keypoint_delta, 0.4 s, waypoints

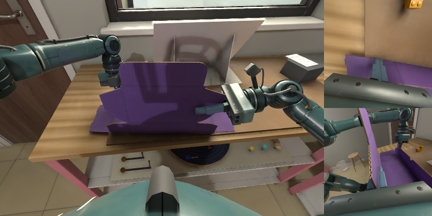R 104 293 282, -97 26 0, 0 0 100, 2. L -163 396 430, 6 97 -22, 100 -5 2, 0. Base. Head 0 46. Camera 431, 0 72 70, 100 0 0

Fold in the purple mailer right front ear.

R500508501500502504500502495 L542498428488508554479505554 B500500500 E501499
